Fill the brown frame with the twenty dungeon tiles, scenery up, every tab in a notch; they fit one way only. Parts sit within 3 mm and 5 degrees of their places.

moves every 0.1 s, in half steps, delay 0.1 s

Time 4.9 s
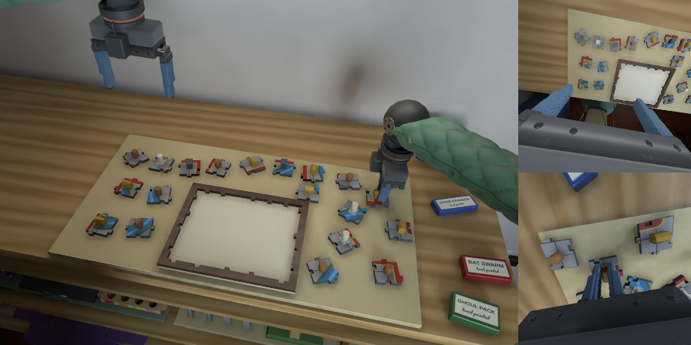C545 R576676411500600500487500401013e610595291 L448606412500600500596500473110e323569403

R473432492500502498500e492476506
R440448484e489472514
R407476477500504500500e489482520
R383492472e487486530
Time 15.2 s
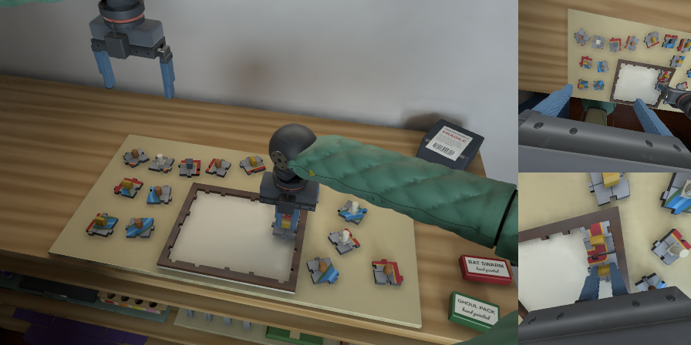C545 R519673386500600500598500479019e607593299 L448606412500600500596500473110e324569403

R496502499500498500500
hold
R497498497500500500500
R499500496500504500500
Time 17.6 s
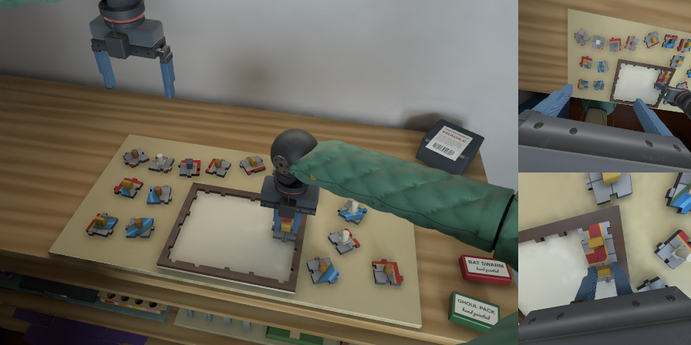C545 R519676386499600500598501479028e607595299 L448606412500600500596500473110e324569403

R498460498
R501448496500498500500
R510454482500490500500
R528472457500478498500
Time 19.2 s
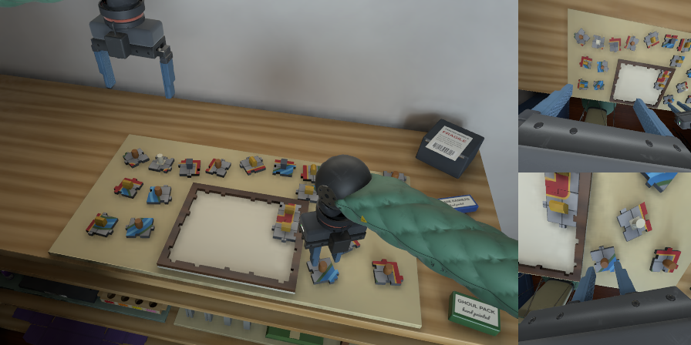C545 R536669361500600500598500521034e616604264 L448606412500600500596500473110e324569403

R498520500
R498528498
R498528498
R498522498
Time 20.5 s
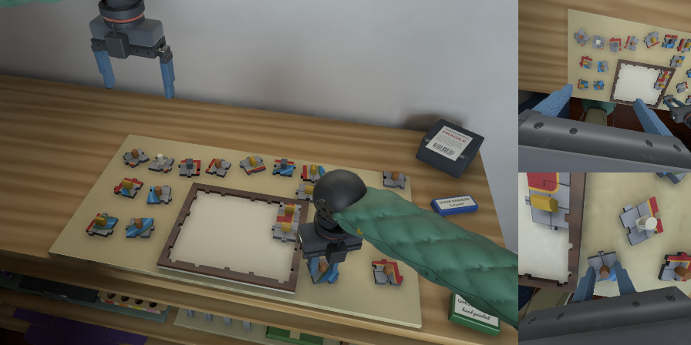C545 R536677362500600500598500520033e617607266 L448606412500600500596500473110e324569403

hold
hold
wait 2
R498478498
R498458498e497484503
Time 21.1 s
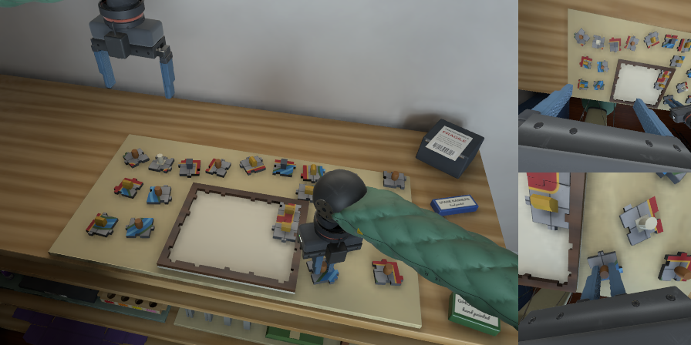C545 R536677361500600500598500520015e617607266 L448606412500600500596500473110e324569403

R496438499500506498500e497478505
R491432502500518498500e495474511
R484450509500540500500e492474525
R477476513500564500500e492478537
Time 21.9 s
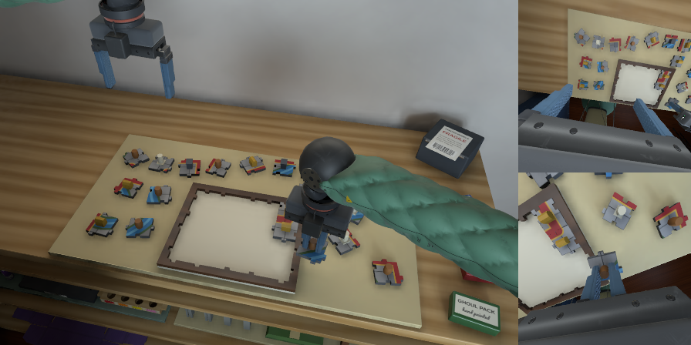C545 R529663366500600500587500451015e614597272 L448606412500600500596500473110e324569403

R465496517500592500500e485476550
R465496517502594498500e485476548
R467496517502592500500e484478545
R467498517500586500500e485482546
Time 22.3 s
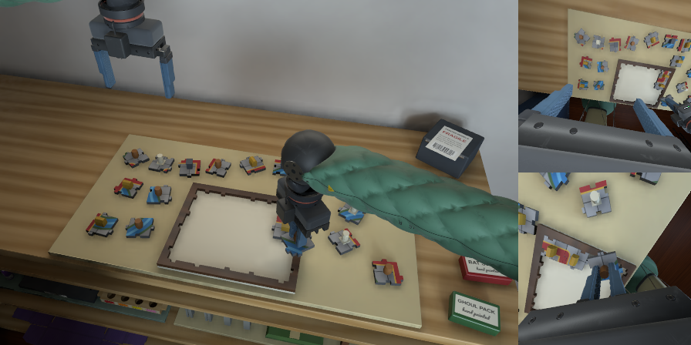C545 R522663370500600500536500407015e611592281 L448606412500600500596500473110e324569403

R472506514500578500500e484484544
R477514511502560500500e488490534
R484524507502538500500
R491530502500520500500
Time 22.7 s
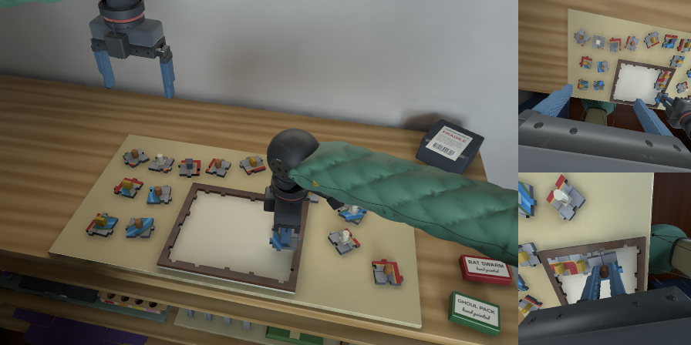C545 R517666373500600500485500401015e609588288 L448606412500600500596500473110e324569403

R496528499
R498520500
R498512498
hold
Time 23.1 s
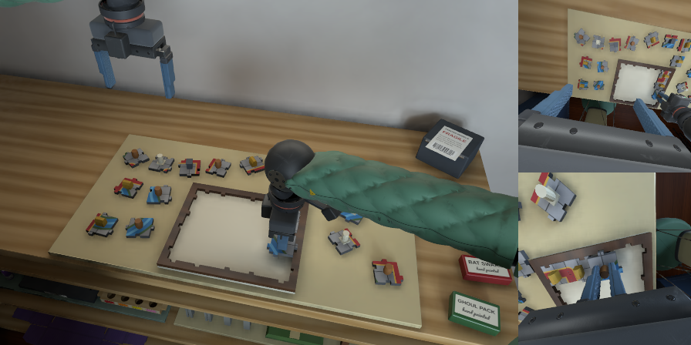C545 R517672374500600500479500402015e609590291 L448606412500600500596500473110e324569403

hold
R498498500
hold
R498498500500502500500
hold
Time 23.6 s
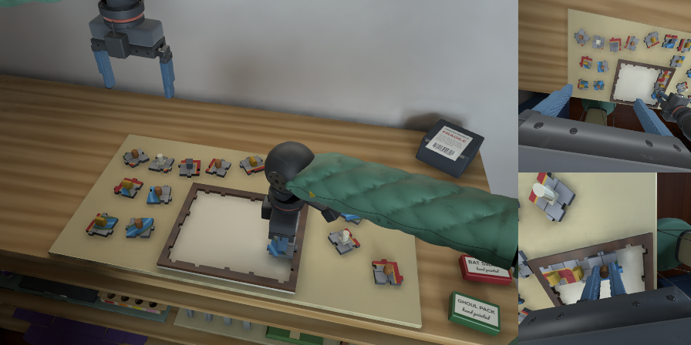C545 R517673374500600500479500402015e609591291 L448606412500600500596500473110e324569403

hold
R497498497
R497502497500500498500
R496502499500498498500
R496500499
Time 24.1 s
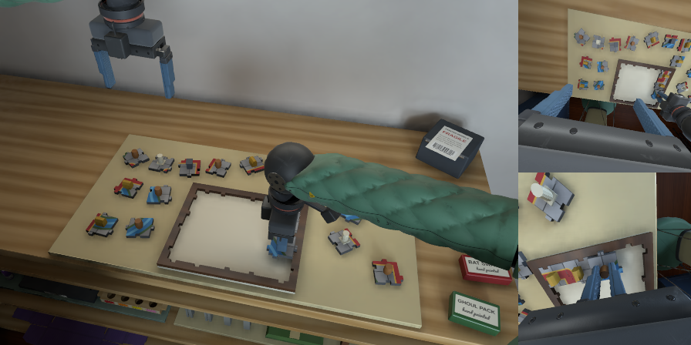C545 R517673373500600500479500402015e609591292 L448606412500600500596500473110e324569403

R497498497500502500500
R499498496500504500500
R500498498500500500500
R500500500500496500500
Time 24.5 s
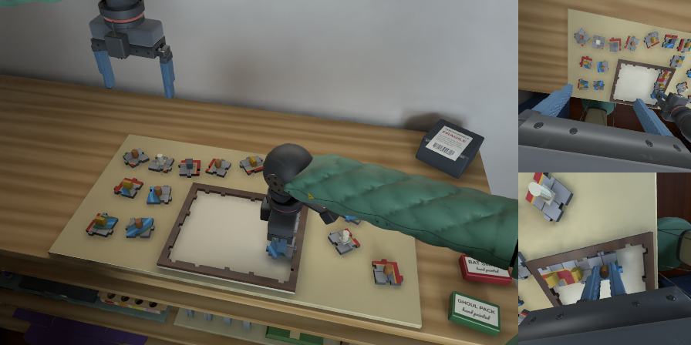C545 R516674373500600500478500402015e609591292 L448606412500600500596500473110e324569403

R498500502500498500500
R498500502500504500500
R498502500500502500500
R497502497
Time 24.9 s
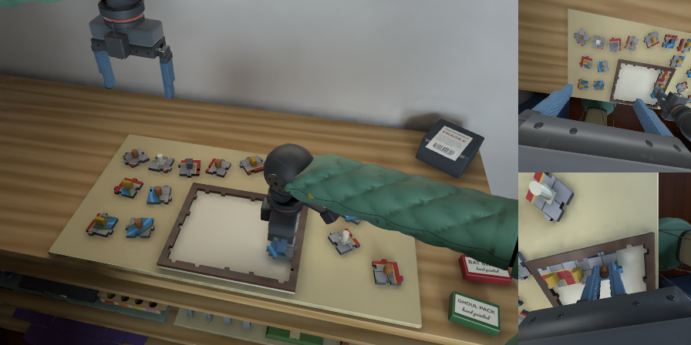C545 R517674374500600500478500402015e609591292 L448606412500600500596500473110e324569403

R497504497
R498504498e495498511
R498502498
hold
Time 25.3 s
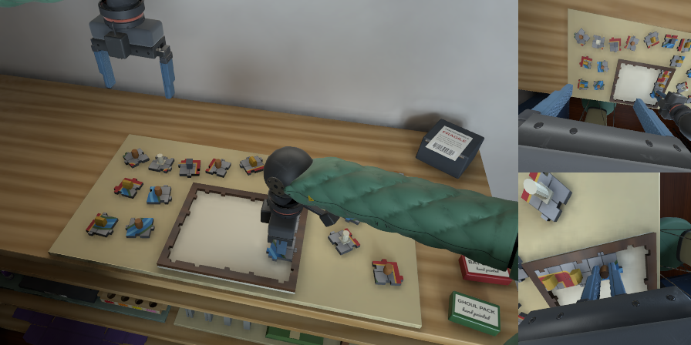C545 R517676373500600500478500402015e608591292 L448606412500600500596500473110e324569403

hold
R498498500500500500510
R498498500500500500509
hold
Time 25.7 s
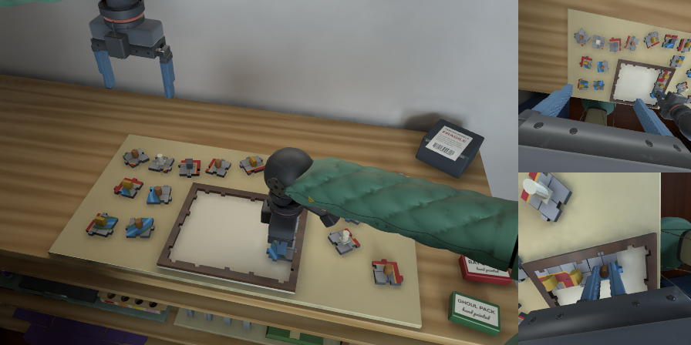C545 R517676373500600501479501402017e609591292 L448606412500600500596500473110e324569403

hold
R497494497500500498509
R497482497
R498468500
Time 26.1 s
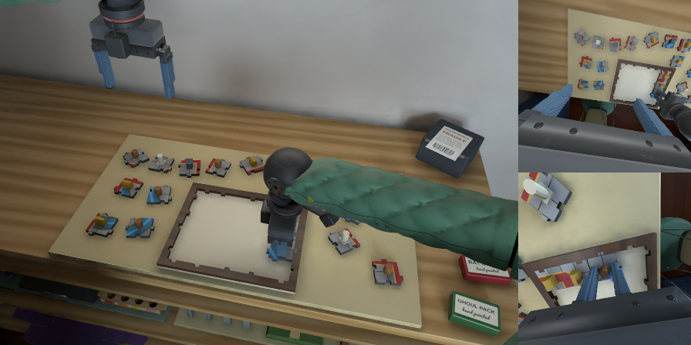C545 R516675373501600501478501402026e608591292 L448606412500600500596500473110e324569403

R500454500
R504450501
R520462513500506500500
R543480528500514500500e502500492
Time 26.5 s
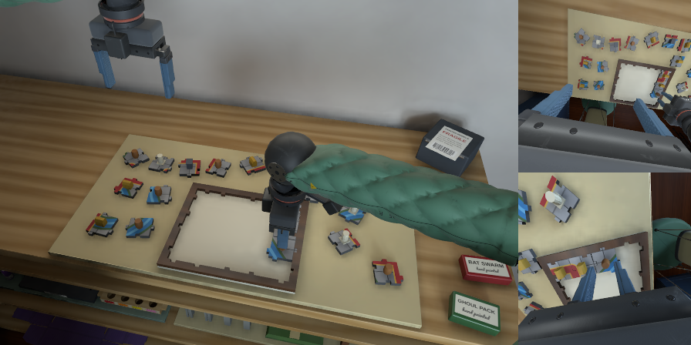C545 R518666374501600501478501402033e608589290 L448606412500600500596500473110e324569403

R568492544500520500500e505506489
R590496557500524500500e507512489
R597498561500526500500e505514495
R599498561500528500500e504514501
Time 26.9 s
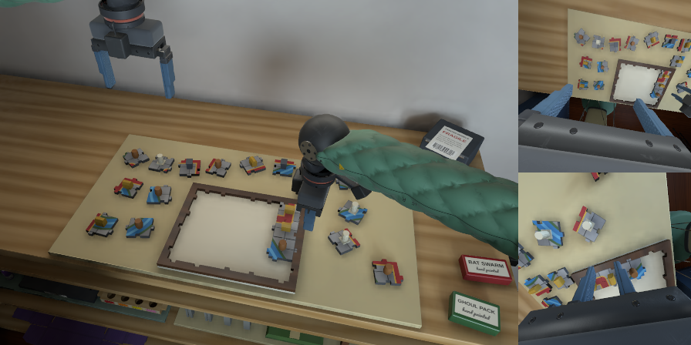C545 R534665385500600500463500407033e610590286 L448606412500600500596500473110e324569403

R593498560500528500500e500510510
R586502556500526498500e498508516
R564508541500518498500e498508520
R543514526500512498500e498508518
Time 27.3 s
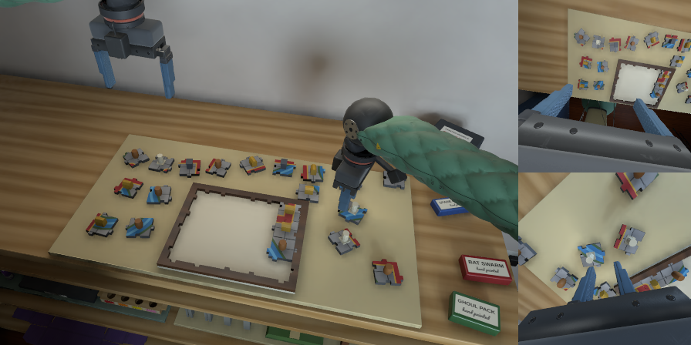C545 R554666397499600500445499416033e611592285 L448606412500600500596500473110e324569403

R520510513
R505504503
hold
hold
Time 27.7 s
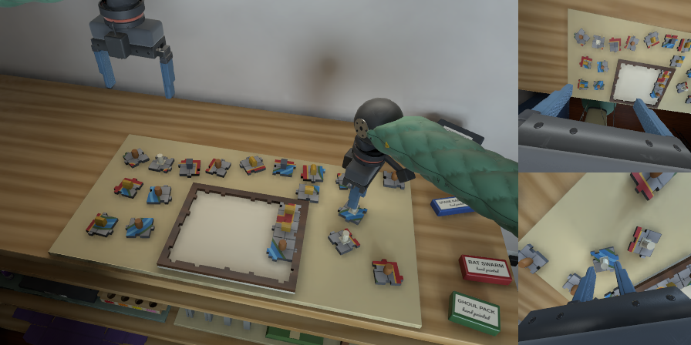C545 R559669400500600500442500418033e611593286 L448606412500600500596500473110e324569403

hold
R498508500500502500500
R498516500
R498522500
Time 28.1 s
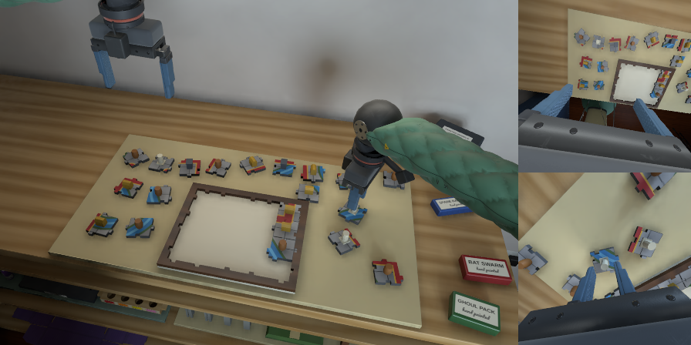C545 R559670400500600500442500419033e611594286 L448606412500600500596500473110e324569403

R496524499
R496518499
R498508500
R498502498
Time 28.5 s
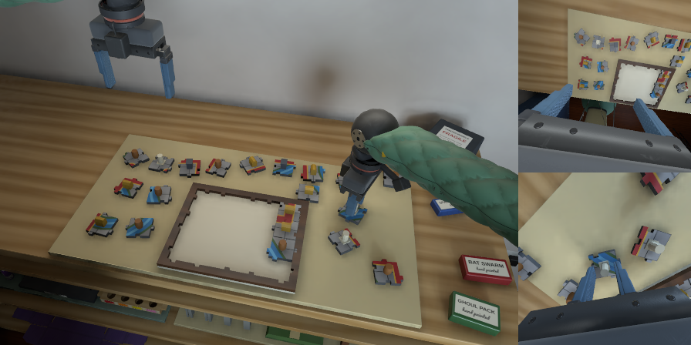C545 R558675400500600500442500419033e611596287 L448606412500600500596500473110e324569403

hold
R498496498500500500467
R498498500
hold
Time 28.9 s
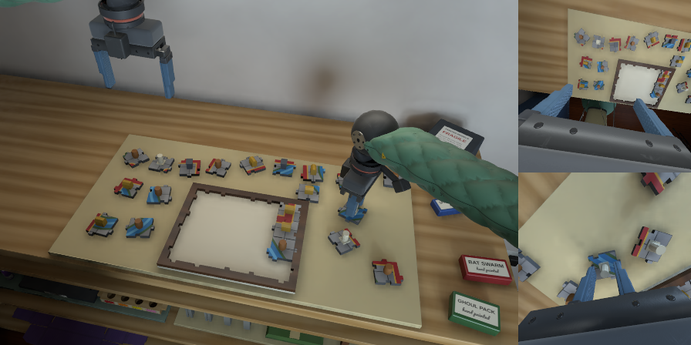C545 R559676400500600500442500419021e611596287 L448606412500600500596500473110e324569403

hold
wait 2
R497480497
R497460497e494484507
R493440494502494500500
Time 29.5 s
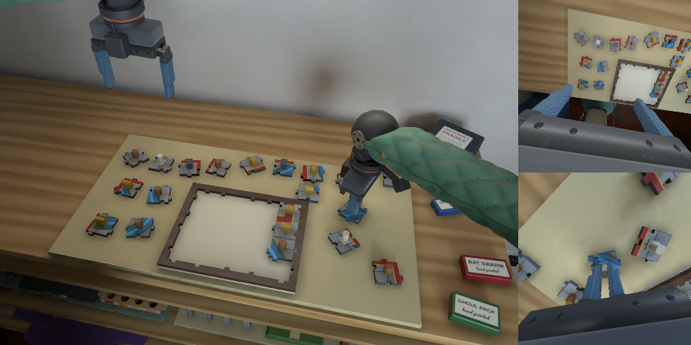C545 R558675400500600500442500419012e611596287 L448606412500600500596500473110e324569403

R484432488500482500500
R466450470500458500500
R447476455500436498500e501496494
R435492444500422500500e501500496
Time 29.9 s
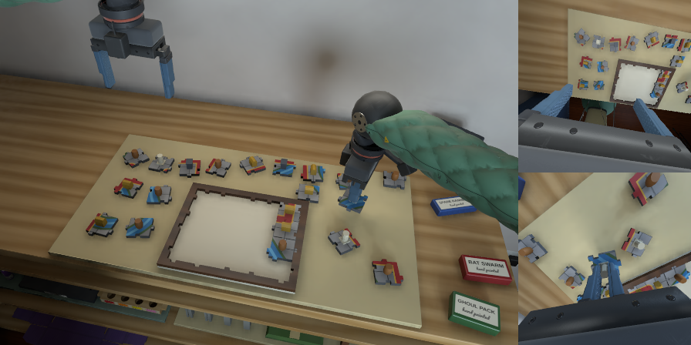C545 R555663397500600500455500410012e611592284 L448606412500600500596500473110e324569403

R430496439498414500500e503504497
R428496437498410500500e502506500
R428496439500412500500e502504500
R426498436500410502500e499504506
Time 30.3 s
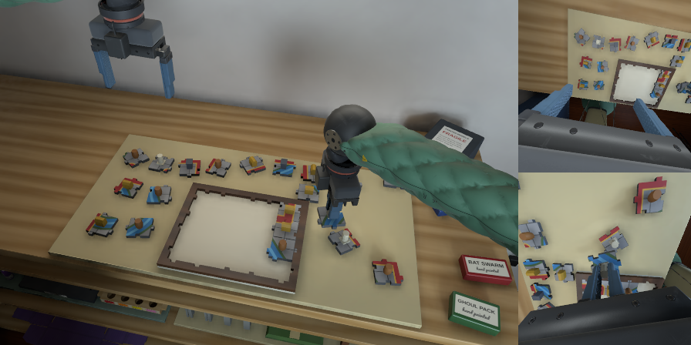C545 R540662384501600500518500402012e612593281 L448606412500600500596500473110e324569403

R426498436498408500500e500502508
R430496439498412500500e496500516
R430498439498414500500e496498518
R438506447498426502500e495502521
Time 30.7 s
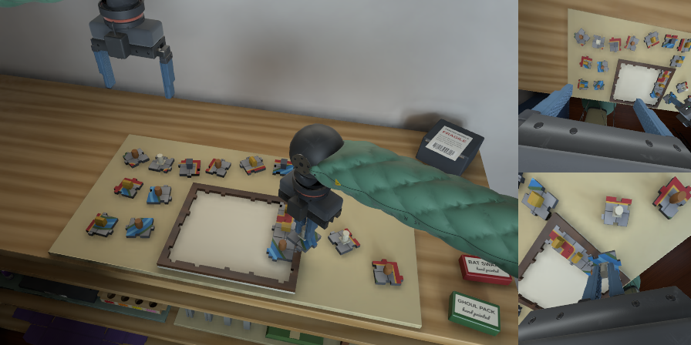C545 R525662371501600501576500435012e612593281 L448606412500600500596500473110e324569403

R450514458500440502500e495506521
R467524472500460500500
R483530486500480500500
R493528494
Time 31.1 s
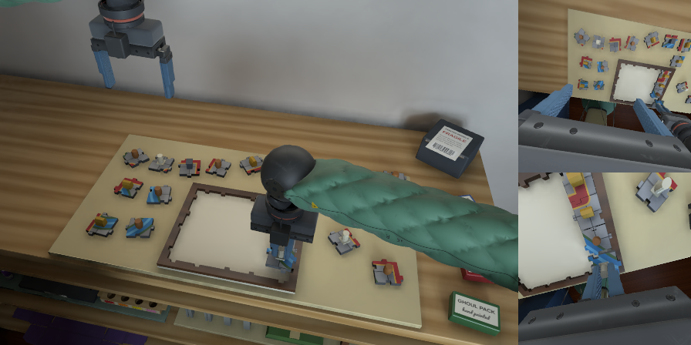C545 R514666362500600500597500476012e611593284 L448606412500600500596500473110e324569403

R497522497500498500500
R498510500
R498502500
hold
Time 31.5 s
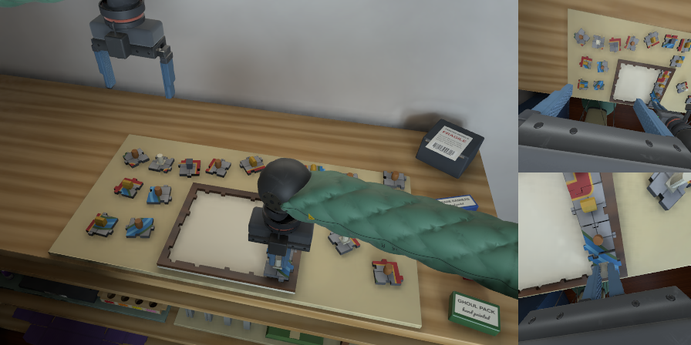C545 R514671361500600500598500479012e612596285 L448606412500600500596500473110e324569403

hold
R498500498
hold
R498500498
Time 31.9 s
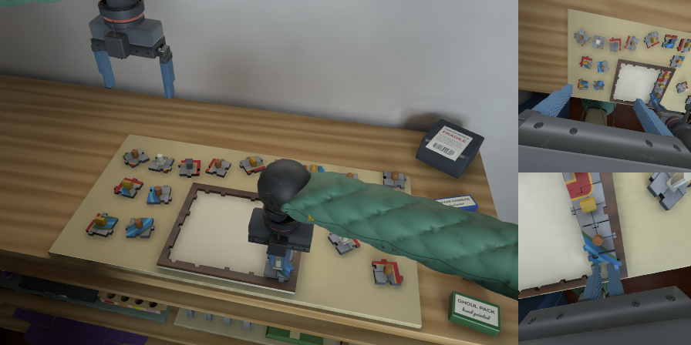C545 R514672361500600500598500479012e612596285 L448606412500600500596500473110e324569403

R496500499
R497500497
R498498498500504500500
R500498498500502500500
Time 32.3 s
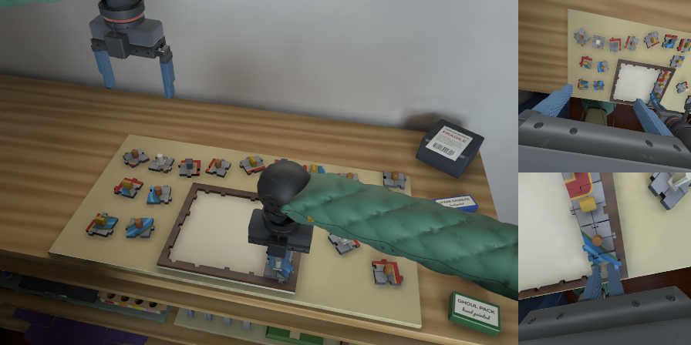C545 R514672361500600500598500479012e612596285 L448606412500600500596500473110e324569403

R500498498500496500500
R500498500500498500500
R498500502500504498500
R498502500500502498500
